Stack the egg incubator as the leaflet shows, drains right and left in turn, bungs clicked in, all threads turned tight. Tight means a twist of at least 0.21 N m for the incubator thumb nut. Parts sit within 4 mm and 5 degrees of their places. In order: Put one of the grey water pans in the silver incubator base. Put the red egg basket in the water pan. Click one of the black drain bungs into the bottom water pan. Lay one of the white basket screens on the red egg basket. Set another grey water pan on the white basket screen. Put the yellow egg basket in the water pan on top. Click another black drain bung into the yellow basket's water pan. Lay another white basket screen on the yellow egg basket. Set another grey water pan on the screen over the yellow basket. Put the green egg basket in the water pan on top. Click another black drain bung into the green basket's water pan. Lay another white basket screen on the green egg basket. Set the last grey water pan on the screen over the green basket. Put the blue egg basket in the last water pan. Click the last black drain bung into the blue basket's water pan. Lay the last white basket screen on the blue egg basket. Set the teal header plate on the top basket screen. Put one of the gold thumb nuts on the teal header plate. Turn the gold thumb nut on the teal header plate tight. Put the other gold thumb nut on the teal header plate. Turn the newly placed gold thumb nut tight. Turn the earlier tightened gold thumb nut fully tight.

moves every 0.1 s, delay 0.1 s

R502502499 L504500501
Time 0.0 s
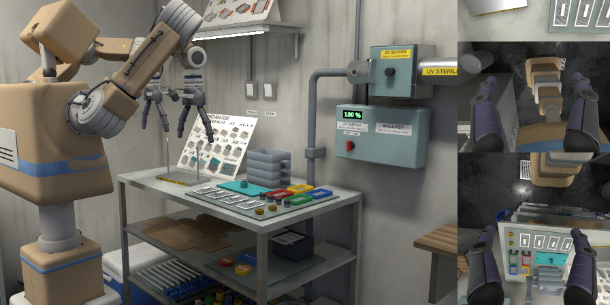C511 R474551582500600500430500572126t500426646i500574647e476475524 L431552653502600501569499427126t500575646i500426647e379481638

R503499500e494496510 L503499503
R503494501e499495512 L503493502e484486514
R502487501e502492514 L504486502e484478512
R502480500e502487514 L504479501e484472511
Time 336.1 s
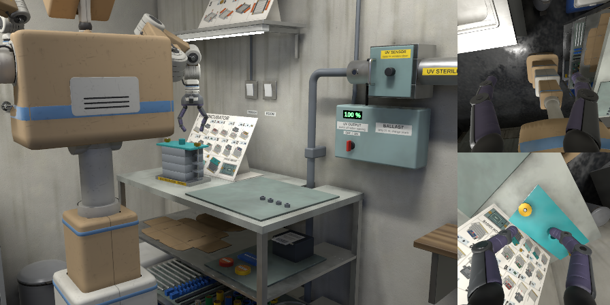C511 R458558710500600500400500500055t500464646i500535646e429460670 L314520635500600501581500558126t500575646i500426647e317442572

R471482532
R477486524500500500500
R484490516
R492495507
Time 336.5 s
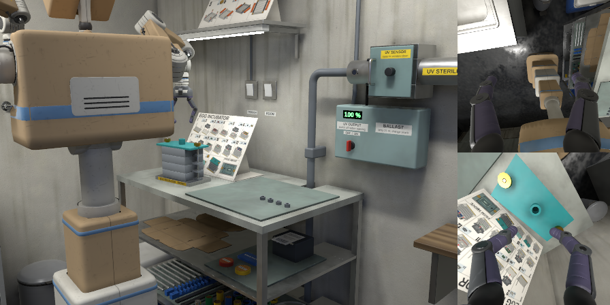C511 R448552722500600500400500501055t500464646i500536646e431459670 L314520636500600501581500558126t500575646i500426647e317442572

hold
hold
hold
hold
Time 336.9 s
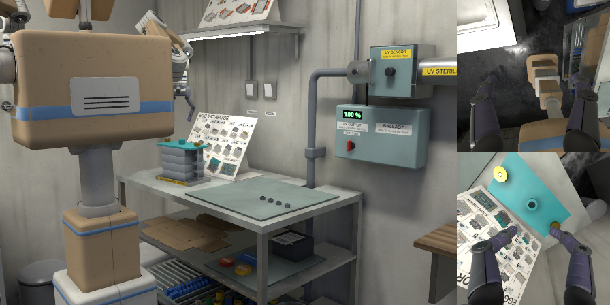C511 R447551723500600500400500501055t500464646i500536646e431458670 L314520636500600501581500558126t500575646i500426647e317442572

hold
R500502495
hold
hold
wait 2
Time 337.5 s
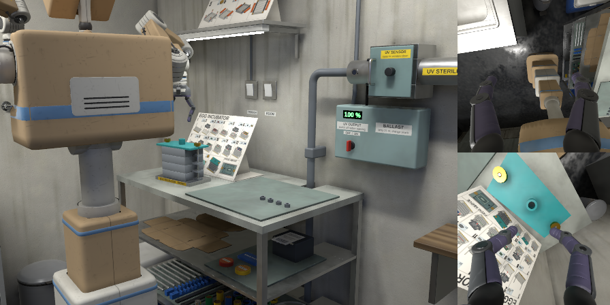C511 R447552723500600500400500501055t500464646i500536646e431459670 L314520636500600501581500558126t500575646i500426647e317442572

hold
hold
hold
hold
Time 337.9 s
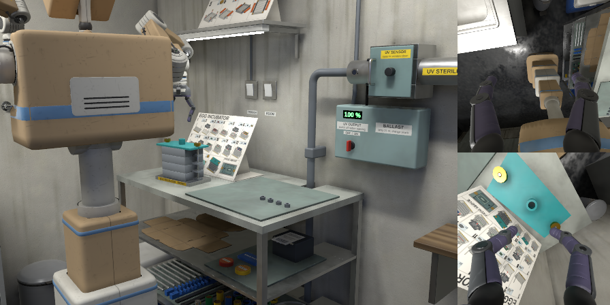C511 R447552723500600500400500501055t500464646i500536646e431459670 L314520636500600501581500558126t500575646i500426647e317442572

hold
hold
hold
hold
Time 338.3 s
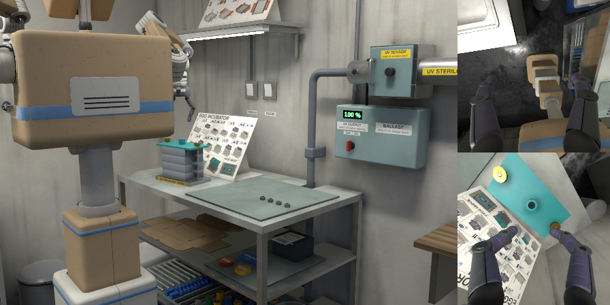C511 R447552723500600500400500501055t500464646i500536646e431459670 L314520636500600501581500558126t500575646i500426647e317442572

done
